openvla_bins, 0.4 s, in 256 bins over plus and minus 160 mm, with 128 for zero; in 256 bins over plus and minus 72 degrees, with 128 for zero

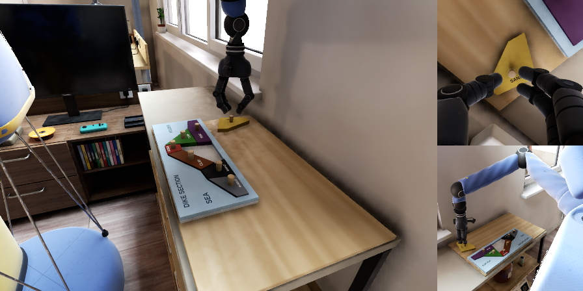R 51 -135 845, -1 87 50, -89 -23 38, 24, tips 0 -24 177, 15 23 178, -15 22 178. Camera 388, 1 -86 -50

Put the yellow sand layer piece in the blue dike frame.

128 145 137 128 128 128 40 128 128 128 128 128 128 128 128 128
